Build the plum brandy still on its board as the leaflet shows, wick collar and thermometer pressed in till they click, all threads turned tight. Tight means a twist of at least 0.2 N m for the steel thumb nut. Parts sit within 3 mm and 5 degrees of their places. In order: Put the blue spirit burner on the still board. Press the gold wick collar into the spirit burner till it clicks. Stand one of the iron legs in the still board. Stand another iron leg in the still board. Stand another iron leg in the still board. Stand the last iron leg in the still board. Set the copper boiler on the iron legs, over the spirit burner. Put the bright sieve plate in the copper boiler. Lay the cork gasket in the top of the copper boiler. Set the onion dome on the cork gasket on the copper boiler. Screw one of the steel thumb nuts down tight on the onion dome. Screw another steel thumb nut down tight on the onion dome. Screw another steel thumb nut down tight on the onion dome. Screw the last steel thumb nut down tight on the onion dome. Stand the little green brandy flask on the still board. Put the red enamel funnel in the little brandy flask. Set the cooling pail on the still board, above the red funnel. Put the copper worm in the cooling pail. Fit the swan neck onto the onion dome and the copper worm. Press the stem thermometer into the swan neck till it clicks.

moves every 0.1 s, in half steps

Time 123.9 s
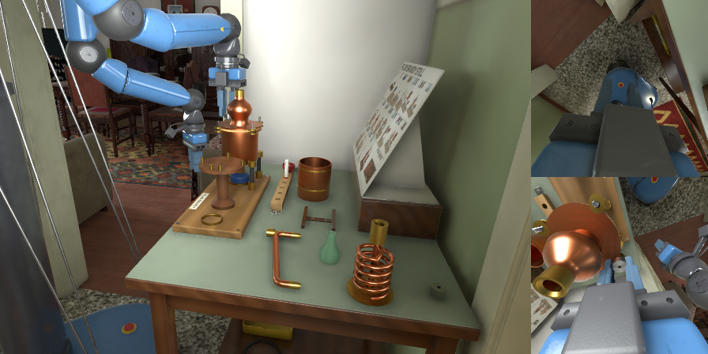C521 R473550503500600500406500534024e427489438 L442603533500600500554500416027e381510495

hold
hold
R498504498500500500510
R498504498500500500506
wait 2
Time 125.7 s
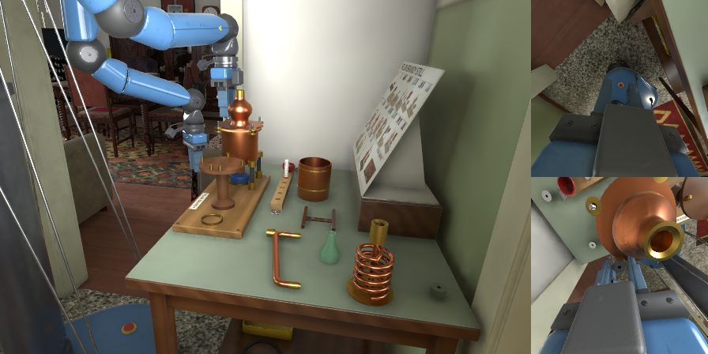C521 R473550503503600495471496404030e426488440 L442603533500600500554500416027e381510495

R500500500497394506500
R500500500497394506500
R500500500497394506500
R500500500495394505500
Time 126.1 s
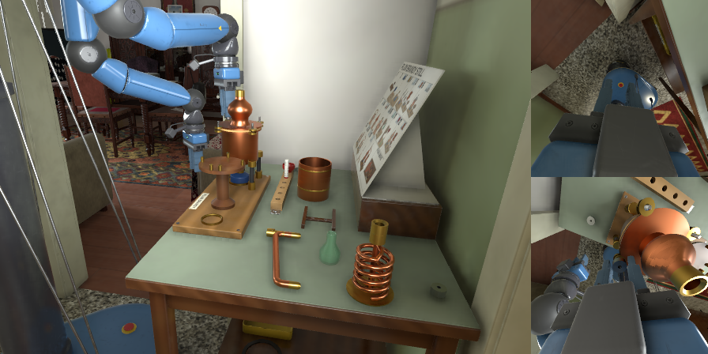C521 R473550503503600495549494413030e426488440 L442603533500600500554500416027e381510495

R498500498495394505500
R498498500497394506500
R500500500497394506500
R500500500495394505500
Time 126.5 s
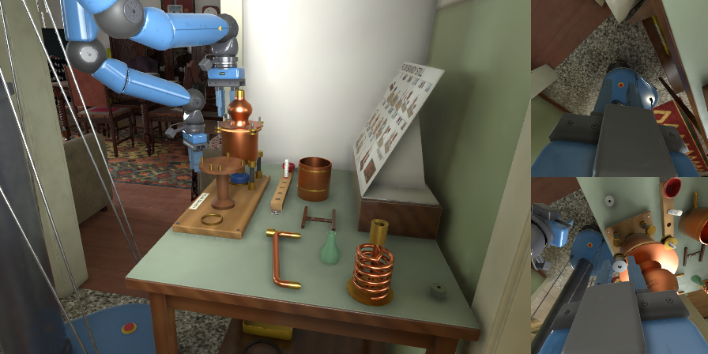C521 R473551503503600495597496475030e426488440 L442603533500600500554500416027e381510495

R500500500495394505500
R500500500497394506500
R500498500497394506500
R500498500497394506500
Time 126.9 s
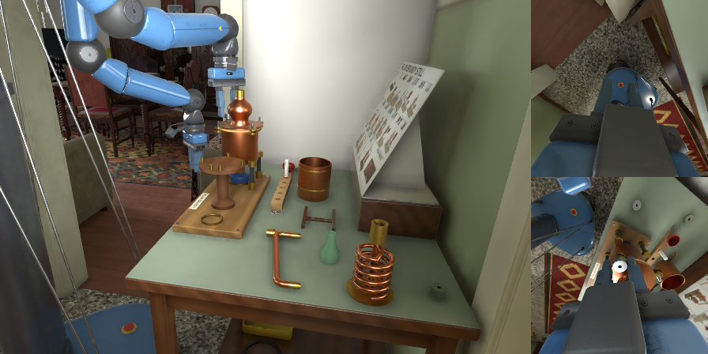C521 R473550503503600495585500553030e426488440 L442603533500600500554500416027e381510495

R500500500497394506500
R500500500499394506500
R500500500501394506500
R500500500503394507500
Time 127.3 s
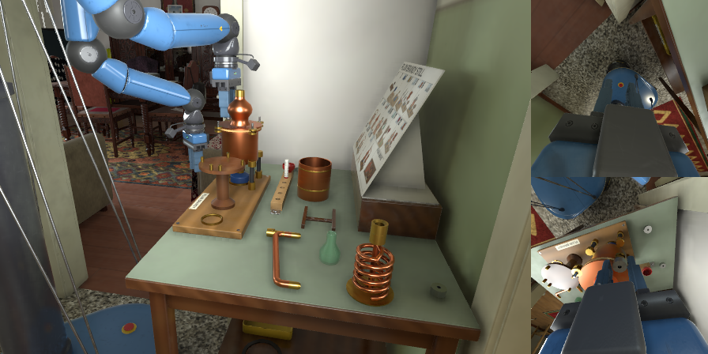C521 R473551503502600497521503598030e426488439 L442603533500600500554500416027e381510495

R498500500505402507500
R498500500505440505500
R500500498502478500500
R500500498500496500500
